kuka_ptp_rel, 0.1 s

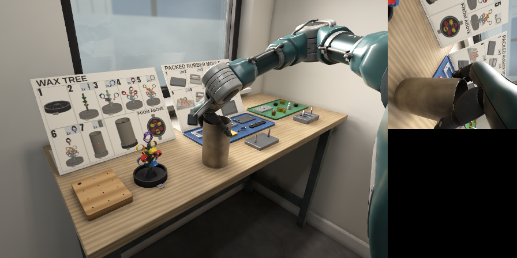R joints 99 53 -112 124 44 -100 73, 484 -256 130, -11 -55 -83, 98 -19 0, 96, tips 15 -12 123, 21 101 126, 4 107 125, -13 107 122, -28 104 102. Torso joints 680. Camera 142 304 414, 55 -73 -41, -79 -61 2

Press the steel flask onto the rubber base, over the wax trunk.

; hold
